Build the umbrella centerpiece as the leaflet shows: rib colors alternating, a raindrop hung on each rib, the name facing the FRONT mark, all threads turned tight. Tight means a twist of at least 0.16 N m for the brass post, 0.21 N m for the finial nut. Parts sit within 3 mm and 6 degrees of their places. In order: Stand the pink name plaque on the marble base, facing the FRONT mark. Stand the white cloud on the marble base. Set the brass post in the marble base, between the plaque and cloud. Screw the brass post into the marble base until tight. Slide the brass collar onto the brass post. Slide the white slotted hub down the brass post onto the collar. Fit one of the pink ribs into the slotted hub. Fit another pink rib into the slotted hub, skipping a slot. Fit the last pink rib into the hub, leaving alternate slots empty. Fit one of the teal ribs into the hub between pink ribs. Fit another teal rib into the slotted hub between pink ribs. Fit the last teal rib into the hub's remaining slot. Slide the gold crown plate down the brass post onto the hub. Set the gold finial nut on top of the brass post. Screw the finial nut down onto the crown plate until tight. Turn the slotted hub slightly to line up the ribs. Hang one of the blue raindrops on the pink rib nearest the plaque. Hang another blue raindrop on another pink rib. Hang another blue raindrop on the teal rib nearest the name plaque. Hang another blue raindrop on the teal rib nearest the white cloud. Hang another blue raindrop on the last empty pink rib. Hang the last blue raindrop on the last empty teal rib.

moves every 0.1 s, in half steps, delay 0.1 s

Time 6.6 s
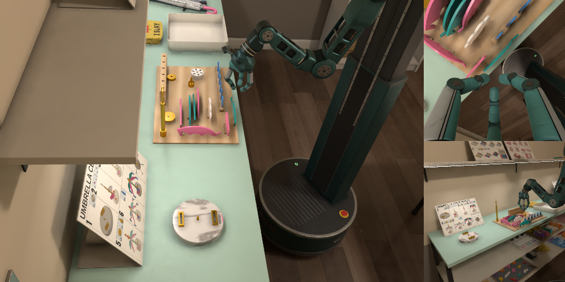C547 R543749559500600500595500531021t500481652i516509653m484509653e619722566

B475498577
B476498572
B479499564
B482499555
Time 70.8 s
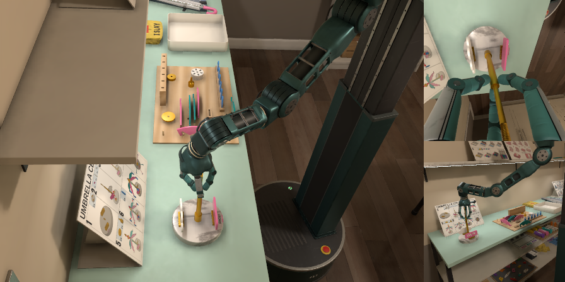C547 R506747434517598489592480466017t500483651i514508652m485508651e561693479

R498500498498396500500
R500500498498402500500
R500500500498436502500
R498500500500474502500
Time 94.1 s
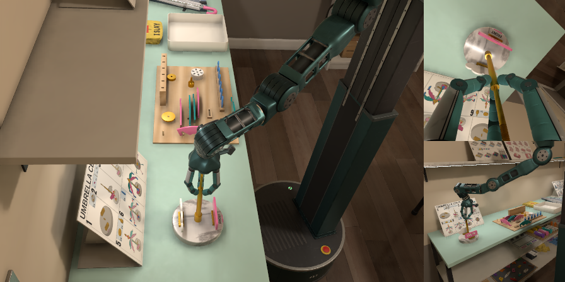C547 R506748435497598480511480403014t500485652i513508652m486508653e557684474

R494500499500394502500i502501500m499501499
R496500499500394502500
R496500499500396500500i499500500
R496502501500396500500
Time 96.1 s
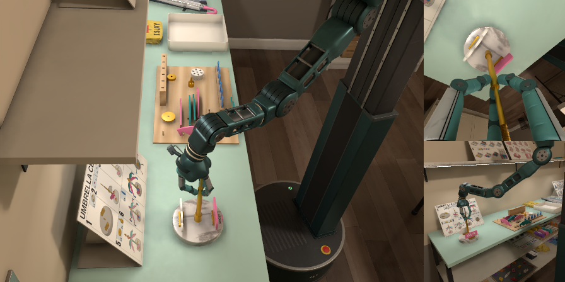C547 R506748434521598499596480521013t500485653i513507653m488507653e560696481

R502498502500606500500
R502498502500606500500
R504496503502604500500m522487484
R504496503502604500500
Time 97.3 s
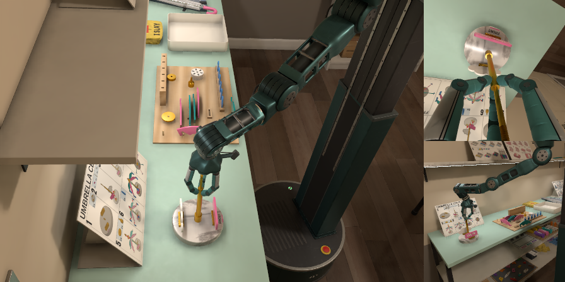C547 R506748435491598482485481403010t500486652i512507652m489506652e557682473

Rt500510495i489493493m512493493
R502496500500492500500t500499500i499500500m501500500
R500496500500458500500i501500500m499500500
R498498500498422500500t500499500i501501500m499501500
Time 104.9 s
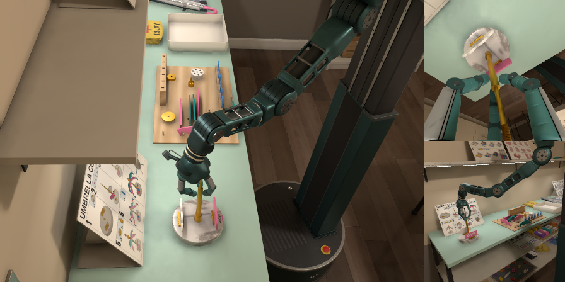C547 R505748434520598506586480548021t500481652i516509652m483510652e559694482

Rt500504500
R500500500500502500500t500504500i496498500m504498500
Rt500504500m499500500
R500500500500506500500t500504500i501500500
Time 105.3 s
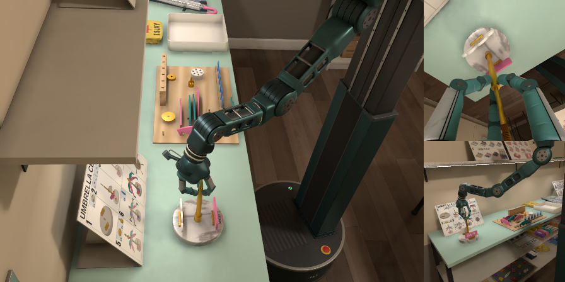C547 R505748434520598506586480547014t500486652i513508653m486508653e559694482

R500500502500534500500t500509495i487493492m514492492
R502500502500566500500t500517490i477487484m525485484
R502500502500586500500t500519488i474485482m526485482
R502498502500586500500t500518489m525486483
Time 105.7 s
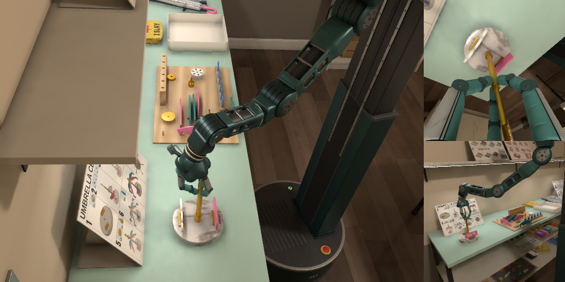C547 R505748434521598499596480519010t500488651i512507652m488507652e560695481

R502498502500556500500t500520487i472484479m527484480
Rt500522485i470483476m530483476
R500498500500504500500t500521486i471483477m529483477
Rt500522486i470483476m530483476
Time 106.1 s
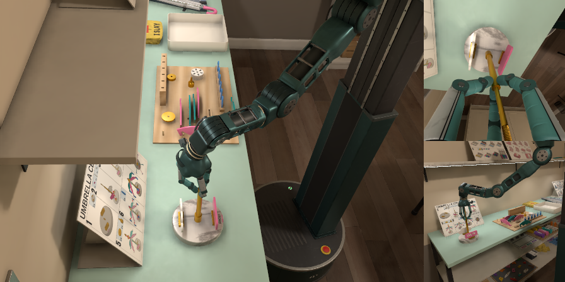C547 R505748435519598492597480487009t500489651i512507651m488507652e561695480

Rt500524484i467481472m533481473
hold
hold
R502496498m533482473
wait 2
R502496500500530500500
R502496500500562500500
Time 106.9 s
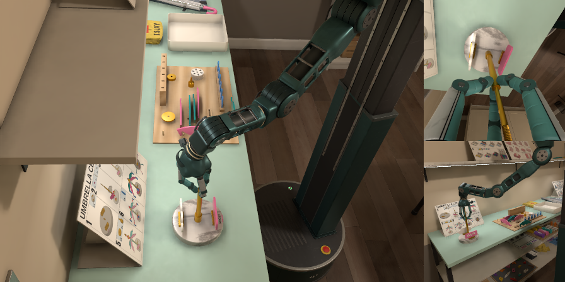C547 R505748435519598492597480487009t500489651i512507651m488507652e561695480

R504494501500578500500
R504494501502576502500
R502494498502550502500
R500494498500522500500
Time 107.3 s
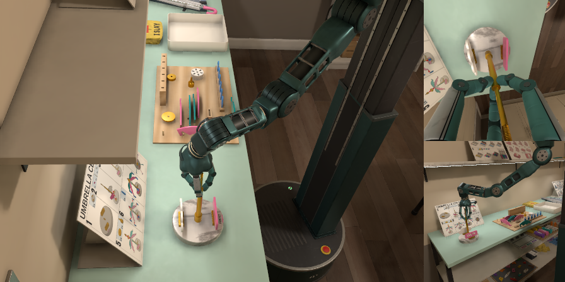C547 R505748435514598485581480445009t500489651i512507651m488507652e561693479

Rm534482473
Rm534482473
Rt500518489i474485481m527486481
Rt500506497i490494495m510495495
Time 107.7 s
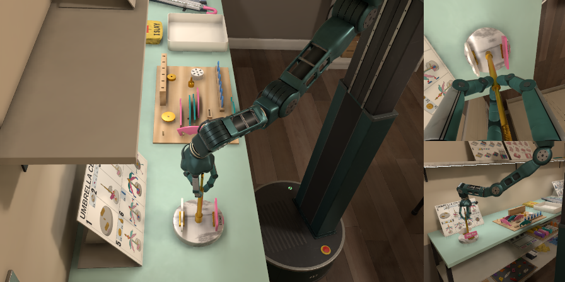C547 R506748435512598484576480438009t500489651i512507651m488507652e560692478

Rt500499500i501500500m499500500
Rt500499500
Rt500498499i501501499m499501499
Rt500498500i501500499m499501499
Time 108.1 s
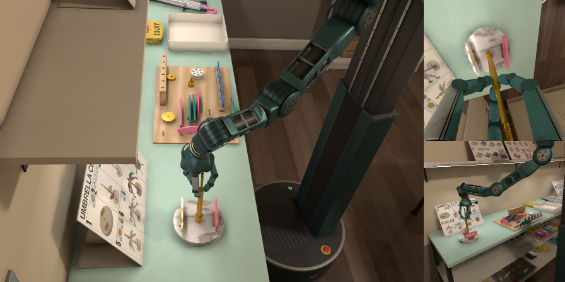C547 R506747435512598483576480438014t500488651i515509653m486508652e560692478

Rt500494500i502501499m496502500
Rt500494501i503502499
Rt500494501i504502500
Ri502501500
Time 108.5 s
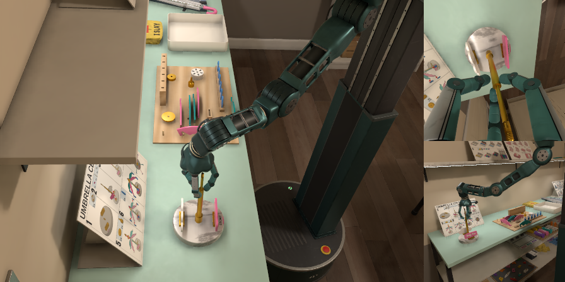C547 R505747435512598483575480437022t500482651i517510651m483510652e560692478

Rt500498501i501500501
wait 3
Rm499500500
R500502500
R500504500
hold
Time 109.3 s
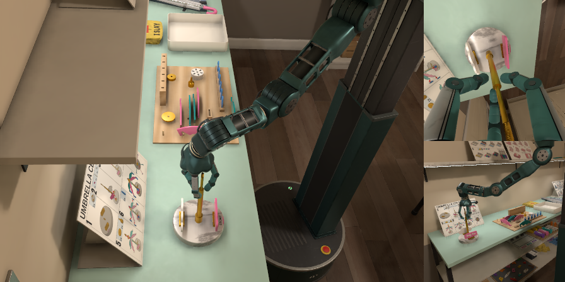C547 R505748435512598483575480437026t500479652i519511652m482511652e560692478

hold
hold
R500486500t500495500i504502500m496503500
R500468500
R500442500
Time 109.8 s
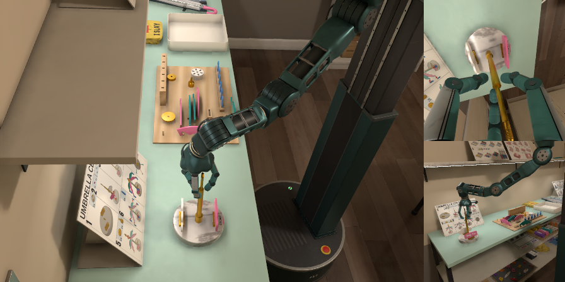C547 R505746435512598483575480437029t500477652i520512652m480512652e560692478

R500426500t500498500i502501500
R500414500
R500416502498500502500
R499426508486504512500
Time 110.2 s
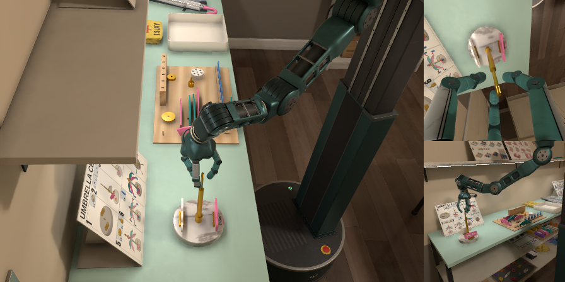C547 R505731435511598483575480437035t500474652i523513652m477513652e559689477

R495442519473510524500
R483470550460526533500
R467494582447544535500
R453514603443558526500
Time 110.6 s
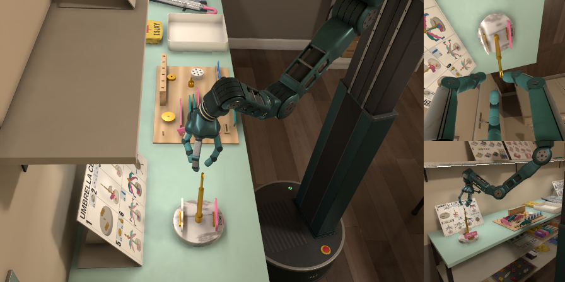C547 R502721440490592462571480432036t500474652i523513652m477513652e562698483

R438518611444564518500
R428520607450566509500
R423520602453564504500
R418520595455562500500
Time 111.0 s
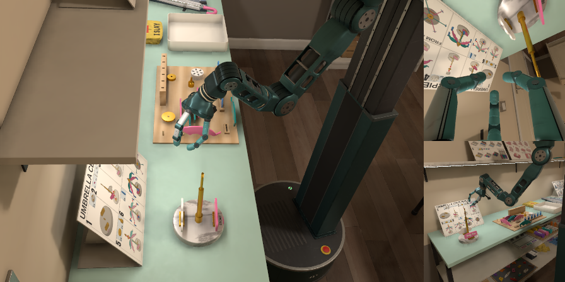C547 R489724462458570443540458419036t500474652i523513652m477513652e567714502

R416520595458562499500
R415516593460560495500
R411514592463558493500
R409512589465556492500
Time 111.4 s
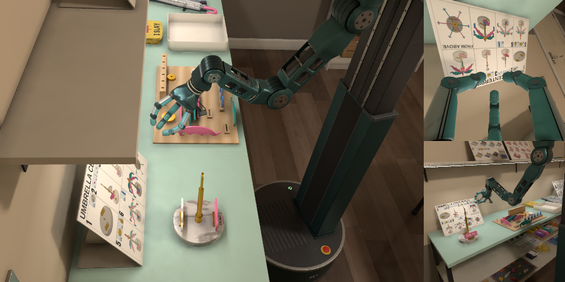C547 R471727481435555447505433426036t500474652i523513652m477513652e566715513

R409512589465556490500
R409512589468554488500
R409510588470552485500
R415508580477546480500
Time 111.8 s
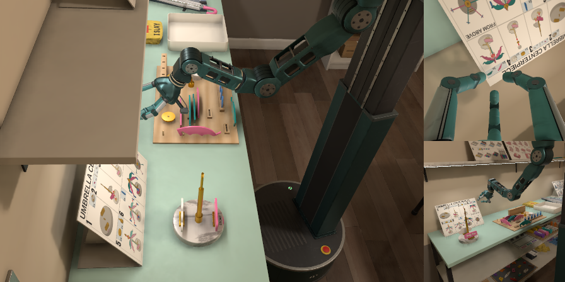C547 R451729500421549462474419448036t500474652i523513652m477513652e556709519

R425504570482540474500
R447502549489528472500
R471500525495516473500
R490500508497506481500
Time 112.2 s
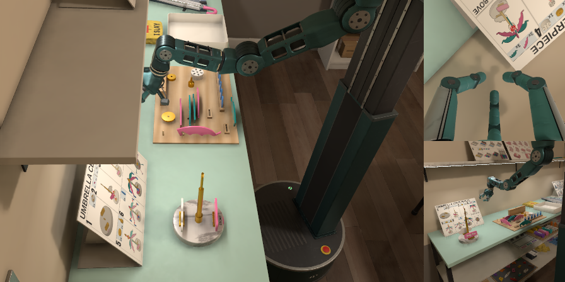C547 R437731513423559475450420467036t500474652i523513652m477513652e540691524

hold
hold
hold
hold
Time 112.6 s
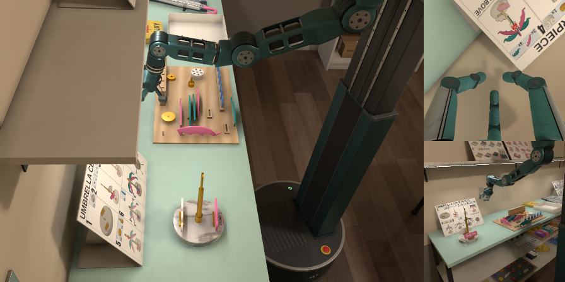C547 R437731513426563476445423469036t500474652i523513652m477513652e536682524

hold
R500498500e498504500
Re498512500
Re498518500
Re496522499
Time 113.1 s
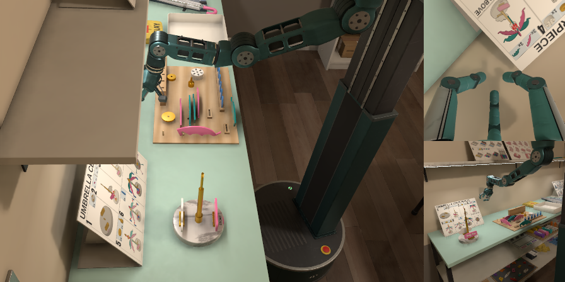C547 R437731513426563476445423468036t500474652i523513652m477513652e536683524

Re496524499
Re496528499
Re494528499
Re494528499
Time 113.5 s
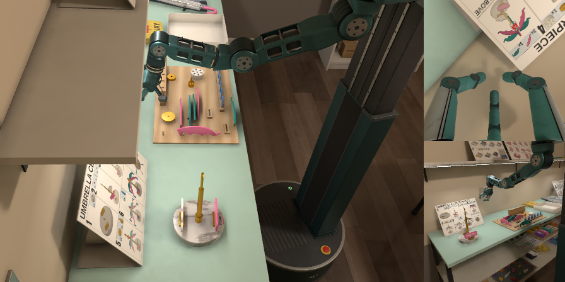C547 R437731513426563476444423468036t500474652i523513652m477513652e535688524

Re494526499
Re494524499
Re494522499
Re492520499
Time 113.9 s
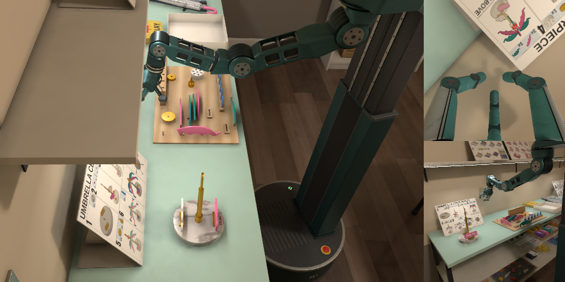C547 R437731513426563476444423468036t500474652i523513652m477513652e534694524

Re492520499
Re492520499
Re492520499
Re492520499
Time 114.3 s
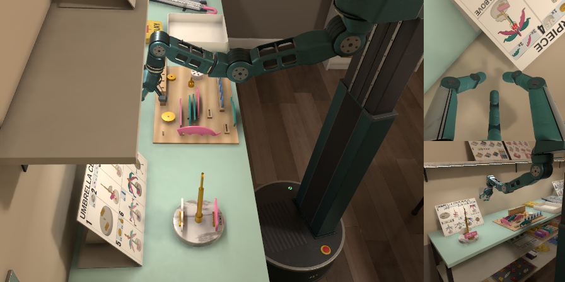C547 R437731513426563476444423468036t500474652i523513652m477513652e533698524

Re492520499
Re492518499
R500500500e492516499
Re494512499
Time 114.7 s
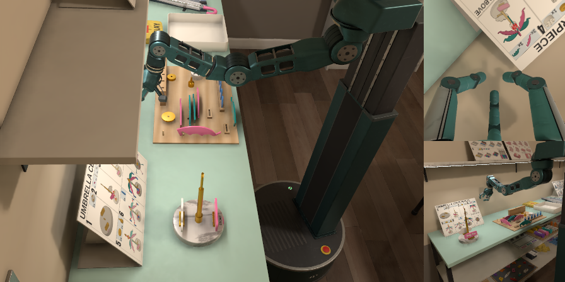C547 R437730513426563476445423468036t500474652i523513652m477513652e532702524

R500502500e496508499
Re498504500
hold
R500500500
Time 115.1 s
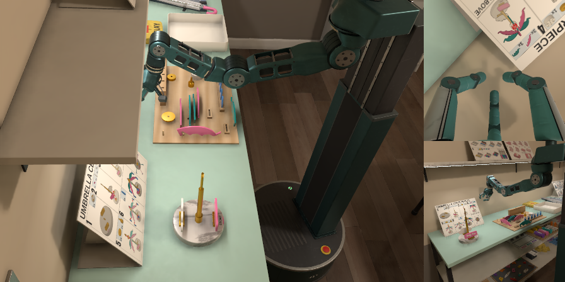C547 R437731513426563476445423468036t500474652i523513652m477513652e531704524

hold
hold
R500502514498506498500
R500504533496516497500
R501508565491532496500
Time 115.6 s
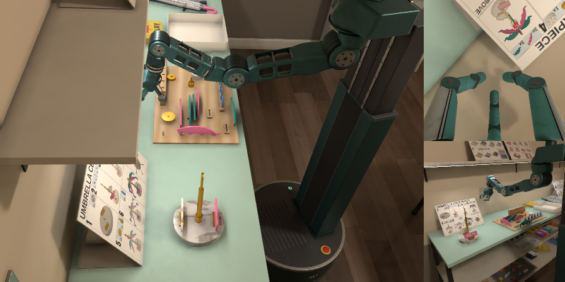C547 R437731515426563478443423470036t500474652i523513652m477513652e531704524

R502512594485544493500
R506512615481554493500
R510512626479560494500
R516514629477562494500
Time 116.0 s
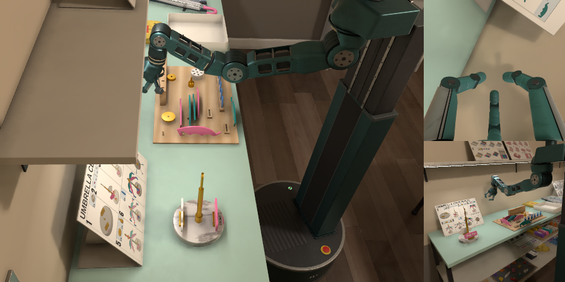C547 R438733535424565495435424499036t500474652i523513652m477513652e531704531

R520512629477562494500
R524512626476562496500
R529514625476562496500
R535514624476562496500
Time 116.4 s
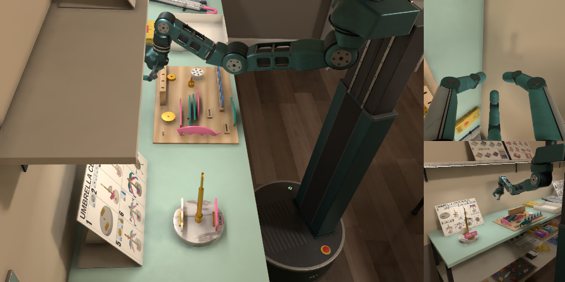C547 R442736562429569517441430539036t500474652i523513652m477513652e533704544

R539512625478562498500
R545512624478562498500
R548512620478562500500
R552512617477562502500
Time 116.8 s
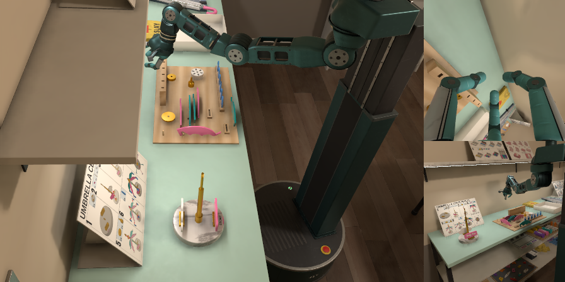C547 R451739588442574534465440572036t500474652i523513652m477513652e536703556

R557514616477564502500
R563512615477564502500
R564510611477562504500
R565512603479558504500
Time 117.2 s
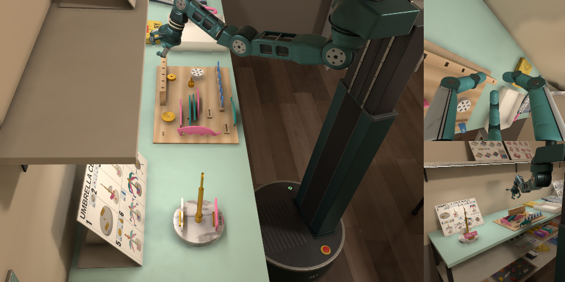C547 R463741612459580544502453588036t500474652i523513652m477513652e542702568

R561510590481552505500
R547508565485538503500
R530504540491524503500
R513502517498512502500
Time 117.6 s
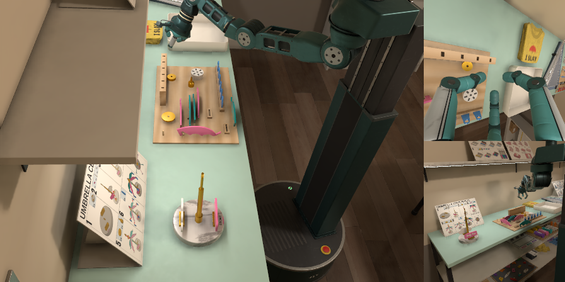C547 R474743628471585544532465588036t500474652i523513652m477513652e548701577

hold
hold
hold
R500508500e500506500
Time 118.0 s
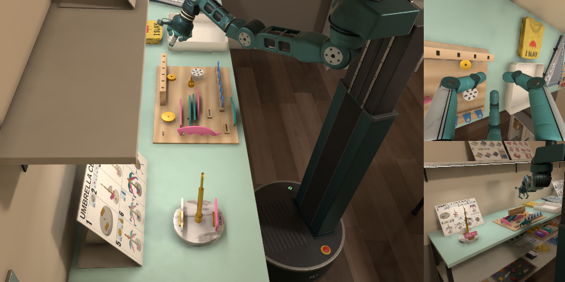C547 R475744629472585545536466587036t500474652i523513652m477513652e549702578

R500520500e500518500
R500536500e500532500
R500548500e500542500
R500550500e500544500
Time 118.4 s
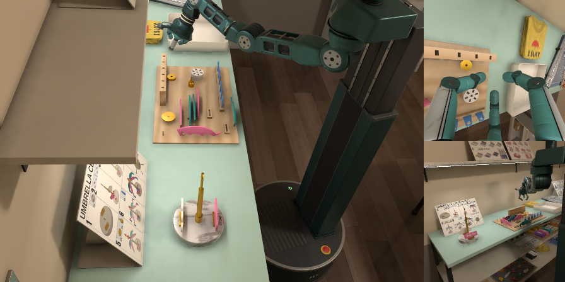C547 R476749629472585545536466587036t500474652i523513652m477513652e549705578

R500544500e500540500
R500532500e500534500
R500530500e500532500
R500532500e500534500
